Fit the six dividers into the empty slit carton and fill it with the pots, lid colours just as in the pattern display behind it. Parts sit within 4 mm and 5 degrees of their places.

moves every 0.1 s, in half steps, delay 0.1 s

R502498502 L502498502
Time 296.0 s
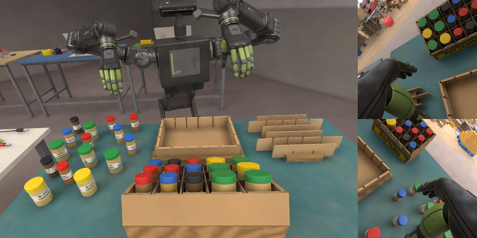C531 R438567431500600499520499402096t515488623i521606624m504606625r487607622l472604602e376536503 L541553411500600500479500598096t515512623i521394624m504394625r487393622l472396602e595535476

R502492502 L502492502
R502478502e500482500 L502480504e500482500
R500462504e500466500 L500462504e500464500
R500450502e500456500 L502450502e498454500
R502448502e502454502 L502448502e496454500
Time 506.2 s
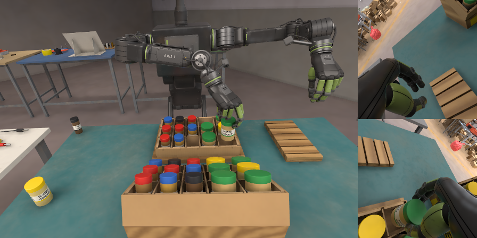C531 R538597394499600498567500426044t515517624i524575625m507575625r490542556l478541551e450540440 L611578400500600500505500600015t515468624i524438626m507438625r490459566l479461559e634541497

R498560504e502566500
R498548502498500500500
R498534502e504536502
R498512502e502520502
R498504504
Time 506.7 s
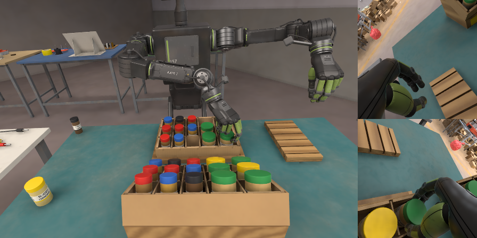C531 R538609394498600497567499426044t515517624i524575625m507575625r490542556l478541551e450552440 L611578400500600500505500600015t515468624i524438626m507438625r490459566l479461559e634541497

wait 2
Rt500506499i499497500m500497499
Rt501500500i500499500m500499500
Rt500498500i500502500m500502500
Rt500496500i500504500m500504500
Rt500496500i500505500m500505500
Rt500498500m500504500r500500501l500500501
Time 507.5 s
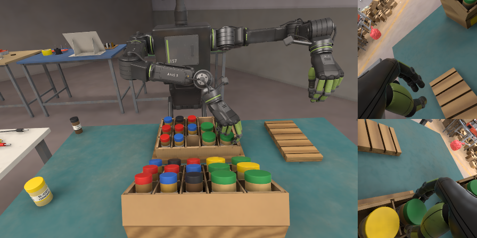C531 R538609394498600497567499426053t515512624i524580625m507580625r490542556l478541551e450552440 L611578400500600500505500600015t515468624i524438626m507438625r490459566l479461559e634541497

R498498502r500500503
Rr500499503l501498505
R498482502r500498507l500499504
R498452502l500499502
R492440500l500500502
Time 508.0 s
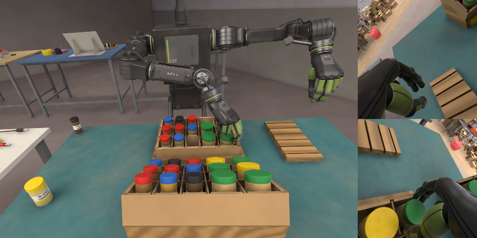C531 R538603394498600497567499426054t515512624i524581625m507581625r490540564l478540556e450550440 L611578400500600500505500600015t515468624i524438626m507438625r490459566l479461559e634541497

R480452496500504500500r500500502
R454472487500510500500r500500502
R422484477500516498500l500500502
R395492470502522498500e426490503
R379496468502526500500
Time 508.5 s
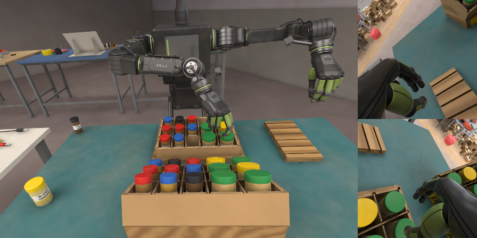C531 R522598389498600497558499419054t515512624i524581625m507581625r490540566l478540558e437546440 L611578400500600500505500600015t515468624i524438626m507438625r490459566l479461559e634541497

R375496466500526500500l501500501
R373498466500526500500l501499501
R373498464502526500500e428498521
R373498464502528500500e434494525
R373498462500528500500e440498525
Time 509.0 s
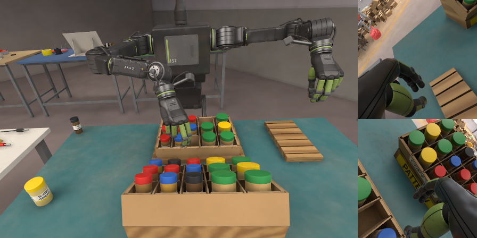C531 R485597378498600499533499406054t515512624i524581625m507581625r490540566l479539560e416545446 L611578400500600500505500600015t515468624i524438626m507438625r490459566l479461559e634541497

R373500464500526500500e448500525
R373498464500526500500e450500527
R371498464500528500500e456502525
R371498464500528500500e464504523
R373498464500526500500e470500518
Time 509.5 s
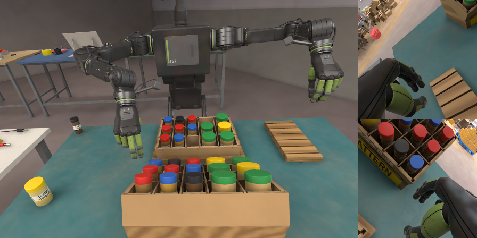C531 R454597369499600499511499401054t515512624i524581625m507581625r490540566l479539560e403546453 L611578400500600500505500600015t515468624i524438626m507438625r490459566l479461559e634541497

R373498464500526500500e476500516
R373496464500528500500e484502510
R375498464500528500500e492504508
R379498466500526498500e500504500
R393500470500522500500
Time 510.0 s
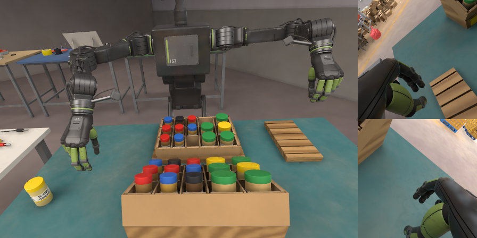C531 R421597359500600500486500401054t515512624i524581625m507581625r490540566l479539560e399546456 L611578400500600500505500600015t515468624i524438626m507438625r490459566l479461559e634541497

R418502477498518500500
R450502487498510500500
R478500496
hold
hold
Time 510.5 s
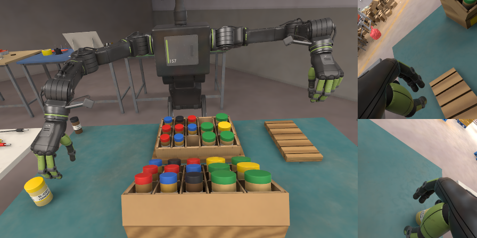C531 R409598355500600500478500402054t515512624i524581625m507581625r490540566l479539560e400548455 L611578400500600500505500600015t515468624i524438626m507438625r490459566l479461559e634541497

hold
hold
R500498502500502500500
hold
hold
hold
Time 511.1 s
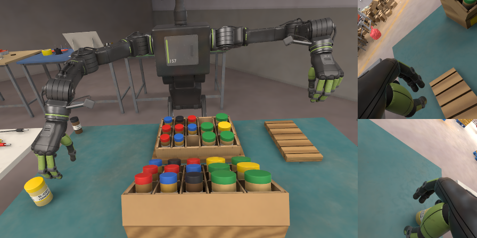C531 R409598355500600500477500403054t515512624i524581625m507581625r490540566l479539560e400548455 L611578400500600500505500600015t515468624i524438626m507438625r490459566l479461559e634541497

B501496500
B505484500
B510469500
B513458500
B514455500
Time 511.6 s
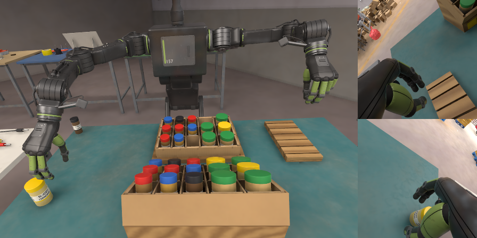C531 R395598352500600500477500403054t515512624i524581625m507581625r490540566l479539560e389548452 L597578397500600500505500600015t515468624i524438626m507438625r490459566l479461559e622541493

B513460500
B508473500
hold
hold
hold
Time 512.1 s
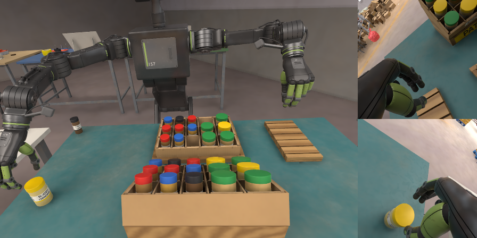C531 R386598350500600500478500403054t515512624i524581625m507581625r490540566l479539560e376547449 L588578395500600500505500600015t515468624i524438626m507438625r490459566l479461559e610542491

R500498502
hold
hold
hold
hold
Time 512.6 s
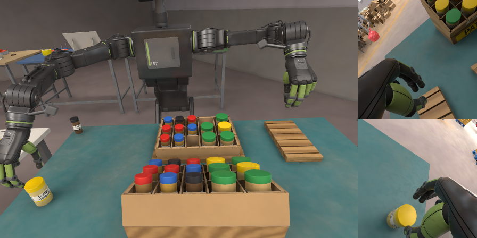C531 R385599349500600500477500403054t515512624i524581625m507581625r490540566l479539560e377548449 L587578394500600500505500600015t515468624i524438626m507438625r490459566l479461559e611541491

hold
hold
R498522500t500498500i499502500m500502500
R496544500
R496552502
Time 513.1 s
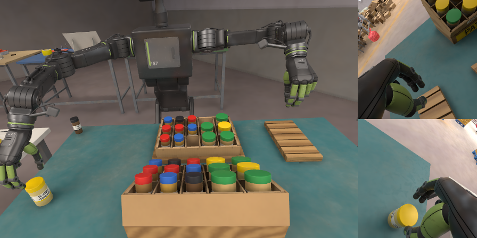C531 R385603349500600500477500403057t515511624i524583625m507583625r490540566l479539560e378550449 L588578394500600500505500600015t515468624i524438626m507438625r490459566l479461559e611541491

R498542502i500501500
R500524502
hold
hold
hold
R498498502t500505500i500495500m500495500
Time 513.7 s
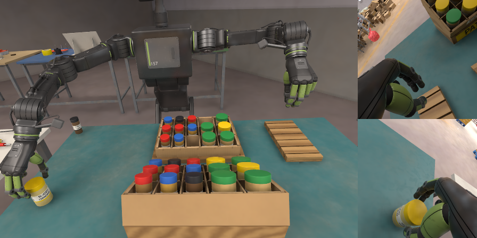C531 R385609349500600500477500403058t515510624i523583625m507583625r490540566l479539560e378553449 L588578394500600500505500600015t515468624i524438626m507438625r490459566l479461559e611541491

hold
Rt500505500i500495500m500495500
Rt500504500i500495500m500495500
Rt500504500i500495500m500495500
Rt500504500i500495500m500499500
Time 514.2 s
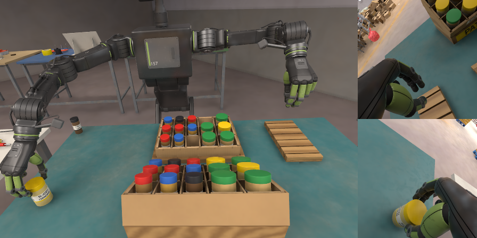C531 R385609349500600500477500403045t515515625i524575626m507576626r490540566l479539560e378553449 L588578394500600500505500600015t515468624i524438626m507438625r490459566l479461559e611541491

Rt500501500i500499500m500499500
Rt500505499i500498499m500497499r500500499l500500499
Rt501510498i500496499m499494498r500500497l500500498
Rt501512498i500495499m499493498l501500497
R500480502r500500497
R500446502t500512499i499494500r500500497l501501497
R508412508500498500500r500500497
R524392516500494500500i499494499r500500497l500500498e488448508 Le500500500
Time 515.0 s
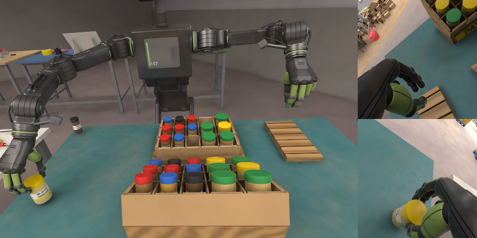C531 R385602349500600500477500403043t515517624i524575626m506576625r490540562l479540556e377549449 L588578394500600500505500600015t515468624i524438626m507438625r490459566l479461559e611541491

R546392529500490500500r500500497l500500498e484448512
R573410545500486500500e480460518
R593442556500482500500r500501498l500501498e482472516
R605470562502478500500e488482512
R609490566502478498500e492490508
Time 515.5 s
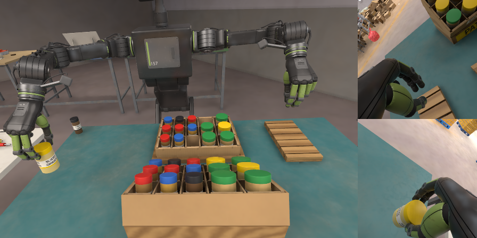C531 R407580361499600500492499400043t515517624i523574625m506576625r491540558l479540552e372539454 L588578394500600500505500600015t515468624i524438626m507438625r490459566l479461559e611541491

R613496566502478498500r499501499l500501499
R611500568502476500500
R613498568500476498500
R613500568500476498500r500501499l500501499
R613498566502476498500e530492478
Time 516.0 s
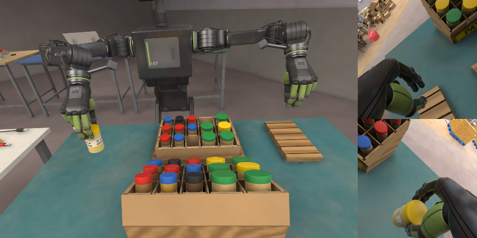C531 R434580377500600499511499401043t515517624i523574625m506576625r490541557l478541551e374538452 L588578394500600500505500600015t515468624i524438626m507438625r490459566l479461559e611541491

R611498566502478500500e538488473
R611498566500478500500e542492471
R611498566500478498500e549490469
R611496566502478498500
R611496568502476500500
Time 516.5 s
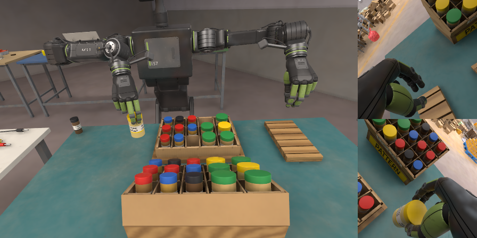C531 R465580395500600500532500405043t515517624i523574625m506576625r490542556l478542551e386535444 L588578394500600500505500600015t515468624i524438626m507438625r490459566l479461559e611541491

R611496568500476500500
R609496566500478498500
R609498566500478498500e582488475
R609498566500476500500
R611496566500476500500
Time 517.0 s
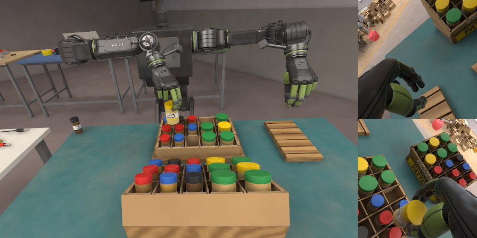C531 R498580414500600500553500415043t515517624i523574625m506576625r490542556l478542551e408533437 L588578394500600500505500600015t515468624i524438626m507438625r490459566l479461559e611541491

R607496564500478498500
R599498560500480498500
R579510549500484498500
R549530533500490498500
R522548518500494500500e526524498
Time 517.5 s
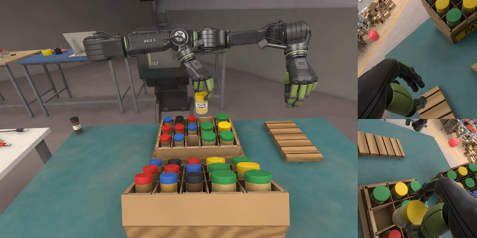C531 R522583428500600500566501425043t515517624i523574625m506576625r490542556l478542551e428535435 L588578394500600500505500600015t515468624i524438626m507438625r490459566l479461559e611541491

R506556508e514524498
R500544504
R498520502
R498502502
hold
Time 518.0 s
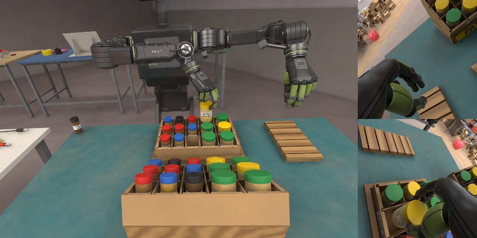C531 R523592428500600500567501426043t515517624i523574625m506576625r490542556l478542551e430539434 L588578394500600500505500600015t515468624i524438626m507438625r490459566l479461559e611541491

hold
hold
hold
R496496500
hold
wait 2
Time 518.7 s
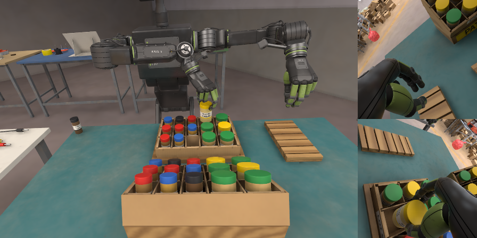C531 R523592428500600500567501426043t515517624i523574625m506576625r490542556l478542551e430539434 L588578394500600500505500600015t515468624i524438626m507438625r490459566l479461559e611541491

R498520506500508500500e510526500
R498544508502514500500e514554500 Le500500500
R500558508502510500500e510568500
R500554502e508570504
R496550502m501494499r500501500e502556504
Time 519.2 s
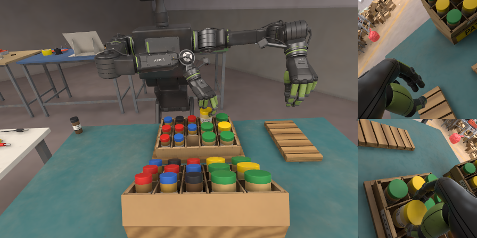C531 R523604429499600502562502421043t515517624i523574625m506576625r490542556l478542551e431552434 L588578394500600500505500600015t515468624i524438626m507438625r490459566l479461559e611541491

R498532502e500540504
R498514502e504526504
hold
hold
R498498502
hold
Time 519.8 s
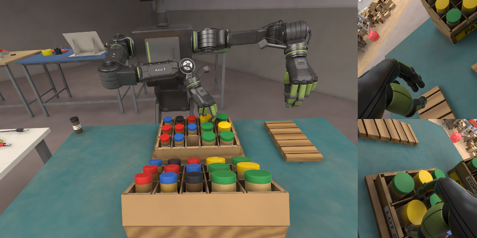C531 R523608429500600501562501421043t515517624i524574625m507576625r490543556l478542551e431558435 L588578394500600500505500600015t515468624i524438626m507438625r490459566l479461559e611541491

hold
Rt500506499i499497499m500497499
Rt500501500i500499500m500499500
R498498502t500498500i500502500m500502500
Rt500496500i500504500m500504500
Rt500495500i500507500m500506500r500499502l500499501
Rt500497500r500499504l501497503
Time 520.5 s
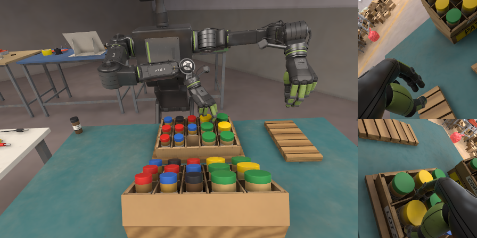C531 R523608429500600501562501421052t515512625i524579625m507580626r490542557l478542551e431558435 L588578394500600500505500600015t515468624i524438626m507438625r490459566l479461559e611541491

Rt500499500i500503500m500502500l500498504
Rr500499506l500500505
R498482502t500501500r500499505l500499504
R498456502r500499505l501499504
R488446504500498500500r500500502
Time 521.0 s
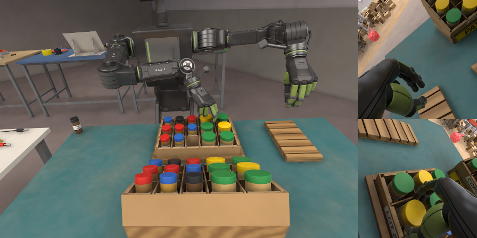C531 R523604429500600501562501421055t515512624i524582625m507582626r490540564l478539558e431556435 L588578394500600500505500600015t515468624i524438626m507438625r490459566l479461559e611541491

R468458505500494500500r500500502
R436474507500488500500l500500501
R404482512500482500500e400490502
R380490514500478500500e372490512
R370494516500476500500e358492526
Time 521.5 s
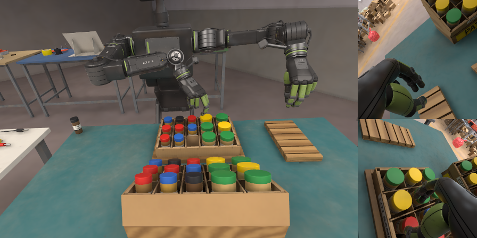C531 R504597431500600501571501430055t515512625i524582625m507582626r490540566l479539559e409552435 L588578394500600500505500600015t515468624i524438626m507438625r490459566l479461559e611541491

R366498516500474500500
R368498516502474500500
R368500516502474500500m499500500
R368500516502474500500
R366500516502472500500
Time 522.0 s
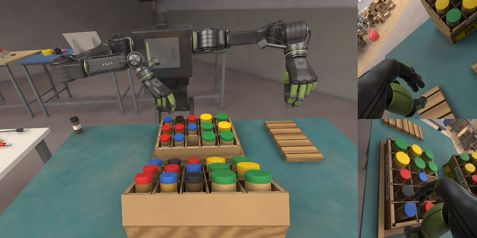C531 R468597435500600500586500449055t515512625i524582625m506582626r490540566l478539559e371552454 L588578394500600500505500600015t515468624i524438626m507438625r490459566l479461559e611541491

R366498516500472500500e396482620
R366498516500474500500
R368500514502474500500
R368502514502474500500
R366500514502474500500
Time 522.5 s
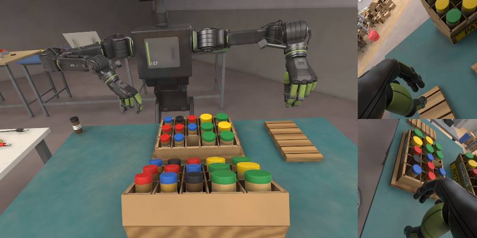C531 R433597439500600500596500471055t515512625i524582625m506582626r490540566l478539559e349549487 L588578394500600500505500600015t515468624i524438626m507438625r490459566l479461559e611541491

R366498514502474500500
R366498514500474500500
R366500514500474500500
R366500514502474500500
R368502514502474500500
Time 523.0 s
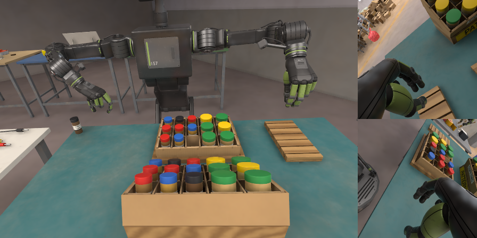C531 R401597442500600499600499492055t515512625i524582625m506582626r490540566l479539559e344547509 L588578395500600500505500600015t515468624i524438626m507438625r490459566l479461559e611541491

R370504512502474502500
R388508512502478502500
R416516509502484500500
R448516507502490502500
R478508502502494502500
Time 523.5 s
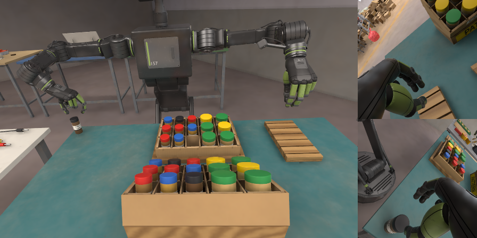C531 R372600445501600500599499511055t515512625i524582625m506582626r490540566l479539559e344546512 L587578395500600500505500600015t515468624i524438626m507438625r490459566l479461559e611541491

hold
R500500500
hold
R500510500t500505500i500495500m500495500
R500528500
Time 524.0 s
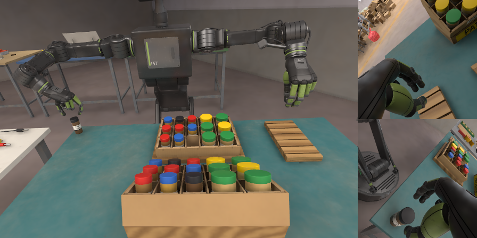C531 R371601445500600500599500512053t515513625i524581625m506581626r490540566l478539559e344547511 L588578395500600500505500600015t515468624i524438626m507438625r490459566l479461559e611541491

R500538500t501500500i500499500m500499500
R500540500t501505499i500498500m500498499r500500499
R500530500t500499500i500501500m500499500r499500500
Rt500504500i500497500m500497500r500500499
Rt500508499i500495499m500495499r500500497l501501498
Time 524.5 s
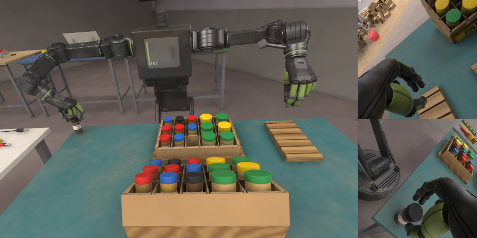C531 R371610445500600501599500512046t515517624i524578625m506577625r490540566l478539559e344548510 L588578394500600500505500600015t515468624i524438626m507438625r490459566l479461559e611541491

Rt500502500i500499500m500499500r501500500l501500500
Rt500498500r500500501l500500501
hold
hold
R502500500
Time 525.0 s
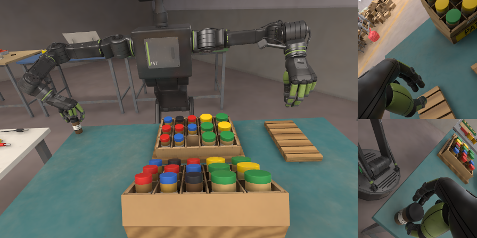C531 R371610445500600500599500512043t515518624i524576625m506576625r490540566l478539560e344548510 L588578394500600500505500600015t515468624i524438626m507438625r490459566l479461559e611541491

hold
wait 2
Rt500505500i500495500m500495500
hold
Rm500495500
Rt500504500i500496500m500495500
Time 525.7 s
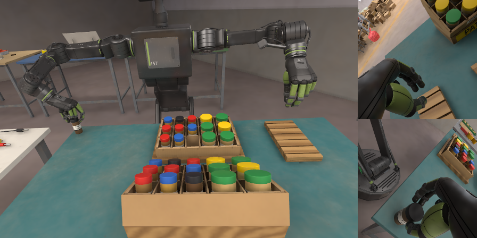C531 R372610445500600500599500512035t515521624i524572625m506571625r490540566l478539560e344548510 L588578394500600500505500600015t515468624i524438626m507438625r490459566l479461559e611541491

Ri500496500m500495500
Rt499500500i500496500m500495500
Rt500501500i500499500m500499500
Rt500507499i500499500m500498499r500500499l501500499
Rt501513497i500498499m500497498r500500497l501500497
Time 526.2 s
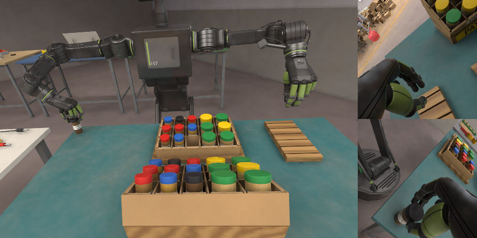C531 R372610445500600500599500512031t515522625i524569625m506568626r490540566l479539560e344548510 L588578394500600500505500600015t515468624i524438626m507438625r490459566l479461559e611541491

Rt501513497i499496499m500495498
R500480502t501512498i499494499m500493498r500500497l501500497
R502448500r500500497l501500497
R510414496498502500500
R524392492500508500500r500500497l500500498
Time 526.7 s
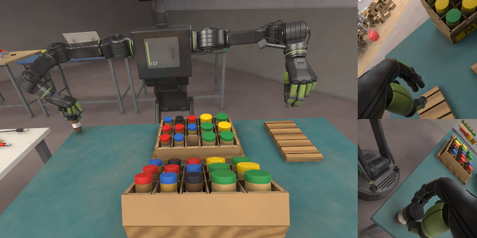C531 R372600444500600500599500512029t515524625i524569626m506567626r490540561l480539555e344547511 L587578394500600500505500600015t515468624i524438626m507438625r490459566l479461559e611541491

R550394483500514500500r500500497l500500498
R578412473500522500500
R601440464500528500500t501512497m500494498r500501498l500501498
R613468460500532500500e505494454 Le498500500
R619488458500534500500e509494446
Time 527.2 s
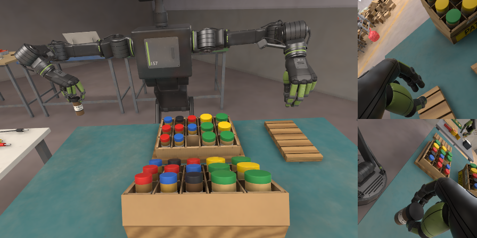C531 R391580438500600500600500494029t515524624i524569626m506567626r491541558l479540552e345546504 L588578395500600500505500600015t515468624i524438626m507438625r490459566l479461559e611541491

R621496456500534500500r499501499l500501499e513498436
R623500456500534500500e519498428
R623500456498534498500e525492418
R621500458498534498500r500501499l500501499
R621500458498536500500
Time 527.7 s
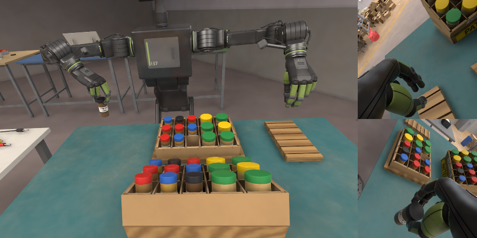C531 R427580424500600501592501460029t515524624i524569626m506567626r490542557l478541551e351544482 L588578394500600500505500600015t515468624i524438626m507438625r490459566l479461559e611541491

R623500456498536500500
R623498456498534498500
R621498456498534500500e584476397
R619500456498536500500e596472402
R621500456498536500500e605476410
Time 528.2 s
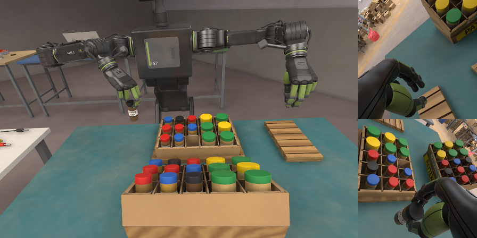C531 R457579414499600501577501436029t515524624i524569626m506567626r490542556l478542551e371539455 L588578394500600500505500600015t515468624i524438626m507438625r490459566l479461559e611541491

R619500456498534500500e619482418
R619500456496534500500e627482430
R619500456496536500500e635484442
R615500458498534500500e635488456
R609500460498532500500e634492470
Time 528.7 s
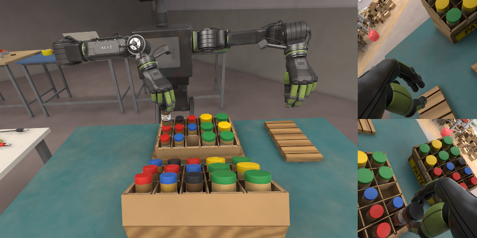C531 R493579401500600501550501414029t515524624i524569626m506567626r490542556l478542551e404534437 L588578394500600500505500600015t515468624i524438626m507438625r490459566l479461559e611541491

R585512469498526500500e610502482
R554532479498518500500e574514491
R524550488
R506558496
R498546500
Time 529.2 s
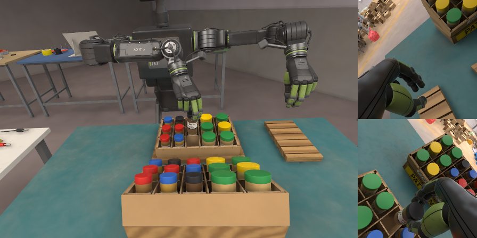C531 R507589395500600501538501407029t516524624i524569626m506567626r490542556l478542551e421539434 L588578394500600500505500600015t515468624i524438626m507438625r490459566l479461559e611541491

R498522502
hold
R498498504
hold
R494510502498502498500
